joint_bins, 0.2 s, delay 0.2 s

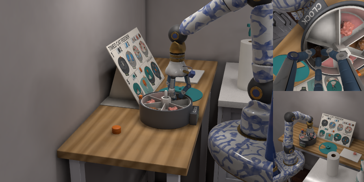R joints 4 2 21 124 -1 54 -28, 379 98 82, 0 1 -100, 70 72 1, 17, tips 0 -18 146, 14 8 146, -15 8 146. Torso joints 512. Base. Camera -459 1245 641, 63 -69 -36, -74 -67 -2

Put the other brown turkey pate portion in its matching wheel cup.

128 126 128 126 129 132 127 53 128 125 128 131 129 128 125 130 128 128 128 128 128
